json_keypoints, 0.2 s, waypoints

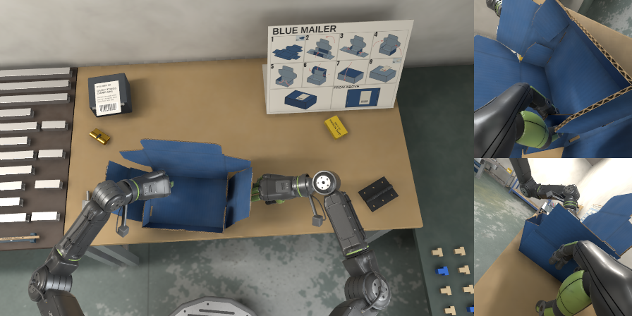R 510 -116 49, -3 45 -89, -8 89 45, 62, tips 15 8 125, 24 86 125, 7 84 125, -10 40 66, -21 39 60. L 536 175 42, 45 8 -89, -17 99 0, 0, tips 17 -35 125, 23 -51 126, 6 -47 122, -10 -43 56, -22 -42 51. Base. Camera 176 -85 1290, 35 3 -94, 8 -100 0
{"right": {"points": [514.0, -170.2, 156.2, 513.4, -152.7, 30.6, 506.6, -79.9, 67.5], "thumb": [15.2, 8.3, 124.6], "index": [24.2, 85.9, 125.4], "middle": [6.9, 84.5, 124.6], "ring": [-9.5, 40.1, 66.4], "little": [-21.4, 39.1, 59.9]}, "left": {"points": [481.5, 166.3, 148.5, 534.0, 185.3, 41.8, 537.3, 165.5, 41.7], "thumb": [16.6, -35.1, 124.9], "index": [23.4, -51.2, 125.6], "middle": [6.2, -47.5, 122.2], "ring": [-10.2, -42.7, 56.1], "little": [-22.1, -42.2, 50.7]}, "base": [0.0, 0.0, 0.000]}

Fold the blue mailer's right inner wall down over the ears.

{"right": {"points": [511.0, -162.2, 156.8, 510.5, -145.2, 31.2, 504.0, -72.2, 67.7], "thumb": [15.3, 7.8, 124.6], "index": [24.2, 85.6, 125.4], "middle": [6.9, 85.5, 125.6], "ring": [-9.6, 40.4, 66.2], "little": [-21.3, 39.5, 59.7]}, "left": {"points": [482.4, 166.2, 146.4, 534.5, 184.8, 39.5, 537.7, 165.1, 39.5], "thumb": [17.4, -49.9, 120.2], "index": [20.9, -40.6, 121.0], "middle": [6.2, -47.0, 122.0], "ring": [-10.3, -42.9, 56.1], "little": [-21.6, -41.7, 51.0]}}
